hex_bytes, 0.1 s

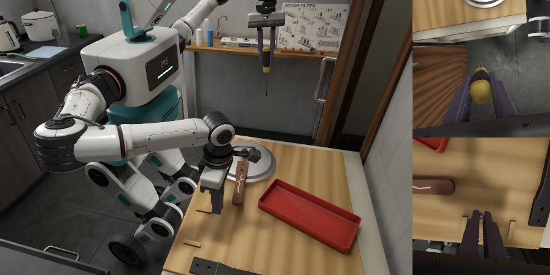R 15 597 492, 0 100 0, -32 0 -95, 8. L 224 392 1044, 8 99 -12, -96 11 26, 29. Base. Camera 686, -2 59 81, 100 3 0

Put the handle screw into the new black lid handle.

81A88080B7FD800A16FFF800800800800800800FF7800800800
